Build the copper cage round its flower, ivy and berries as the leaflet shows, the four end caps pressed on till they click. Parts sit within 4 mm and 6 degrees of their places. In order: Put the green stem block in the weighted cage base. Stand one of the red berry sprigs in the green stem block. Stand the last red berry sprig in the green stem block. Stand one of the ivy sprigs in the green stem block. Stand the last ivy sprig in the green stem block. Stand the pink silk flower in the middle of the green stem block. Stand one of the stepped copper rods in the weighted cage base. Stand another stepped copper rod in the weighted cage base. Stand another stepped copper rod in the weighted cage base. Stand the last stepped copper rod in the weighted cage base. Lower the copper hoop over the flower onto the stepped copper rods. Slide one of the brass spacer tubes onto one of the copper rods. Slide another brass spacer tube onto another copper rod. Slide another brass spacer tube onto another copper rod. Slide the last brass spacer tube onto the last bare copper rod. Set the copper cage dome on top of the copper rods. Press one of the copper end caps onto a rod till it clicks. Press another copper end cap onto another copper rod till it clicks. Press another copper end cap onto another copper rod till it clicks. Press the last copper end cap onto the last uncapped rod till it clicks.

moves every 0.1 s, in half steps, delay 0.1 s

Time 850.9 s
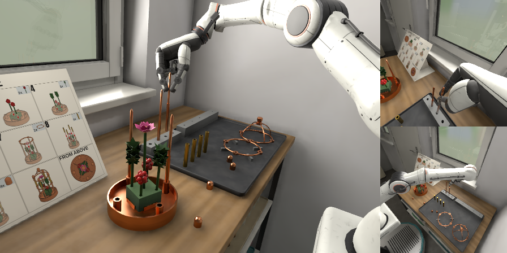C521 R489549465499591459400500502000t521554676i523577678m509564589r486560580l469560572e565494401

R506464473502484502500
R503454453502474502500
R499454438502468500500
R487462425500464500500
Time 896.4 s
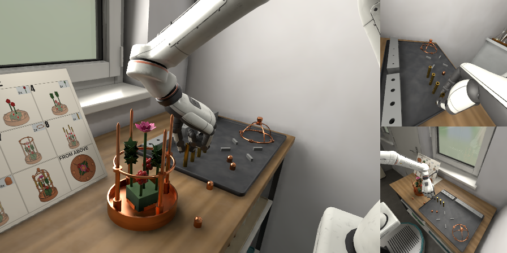C521 R507584428493596526597500523000t521551677i523580678m509562603r486557592l470556583e554466357

R502458500t501515495i503485495m500500495r500500496l501501496
R502460500m500500496r500500496
R502476502m500500496r500501496l501501497
Rt501514496m500500496r500501496l500501497
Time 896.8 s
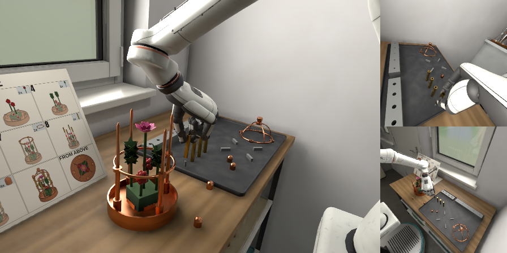C521 R507576428493596526597501523000t522552676i524580678m509562597r486557587l470557579e557464355

R502500500m500500496r500501496l500501497
Rm500500496r500501496l500501497
R499494496500498500500m500500496r500501496l500501497
R494480485
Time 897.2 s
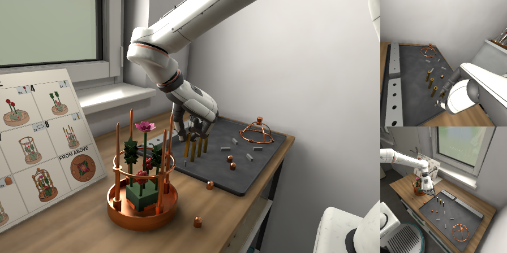C521 R507576428493596526597500523000t521552676i524580678m509562592r486558582l469558575e557464355

R485462470500496500500m500501497r499502498l500501498
R477440453500496500500
R471426442500494500500
R468420434500494500500m500501500r500502499
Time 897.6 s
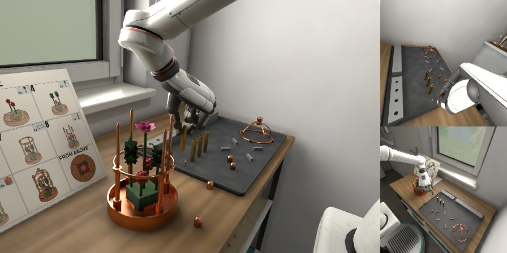C521 R503566420492596526597501526000t521552676i524580678m509563589r486560580l469559573e560461351

R466420432498494498500
R467422430498494498500
R469426428500492500500
R472426421500492500500
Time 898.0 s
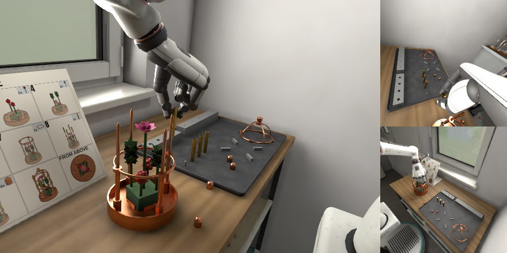C521 R495549406492596525595500531000t521552676i524580678m509564589r486561579l469559572e563459344

R478430418500494498500
R485432415500494498500
R495438412498494498500
R506442408498494498500
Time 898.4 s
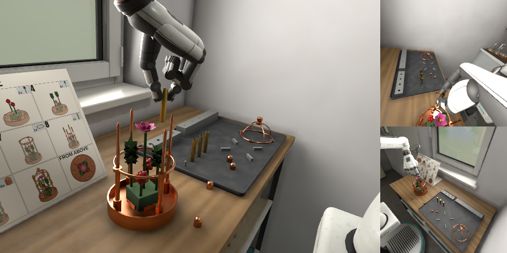C521 R490534388491596525593499536000t521552676i524580678m509564589r486561579l469559572e566457338

R515450409499494496500
R519468422499494496500
R517486441
R513506464498498498500
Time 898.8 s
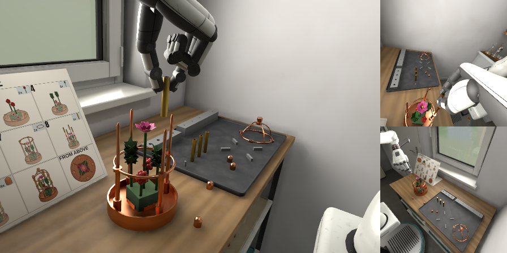C521 R492525369491597525591498541000t521552676i524580678m509564589r486561579l469559572e571455333

R508520483
R503518495500500498500
hold
hold
